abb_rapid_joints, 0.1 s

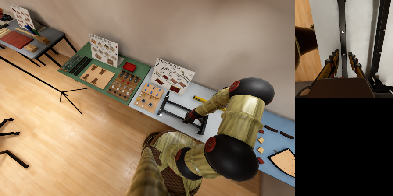R joints 6 17 59 103 -3 1 -94, 376 -39 59, 1 0 -100, 100 0 1, 34. Torso joints 428. Base. Camera 30 217 1056, 36 18 -92, 44 -90 0
MoveAbsJ [6.5,16.6,58.7,103.3,-2.6,0.7,-93.9], vmax, fine, tool0;
g_MoveTo 34.1;
Set_torso [428.4];
Set_base [0.0,0.0,0.0];

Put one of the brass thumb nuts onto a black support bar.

MoveAbsJ [6.4,16.3,59.2,103.0,-3.0,0.8,-93.5], vmax, fine, tool0;
g_MoveTo 40.3;
Set_base [0.2,0.1,0.0];
